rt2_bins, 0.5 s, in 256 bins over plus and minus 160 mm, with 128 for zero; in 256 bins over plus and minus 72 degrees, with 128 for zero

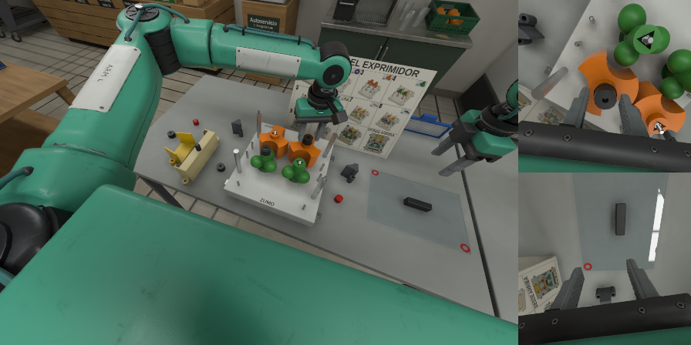R 541 -347 999, -1 0 -100, -100 -9 1, 59. L 544 1 975, -2 -1 -100, -36 93 0, 41. Base. Camera 122 21 1382, 51 17 -84, 32 -95 0

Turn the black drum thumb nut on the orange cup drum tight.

0 128 128 128 128 128 128 118 128 128 128 130 128 232 160 128 128 128
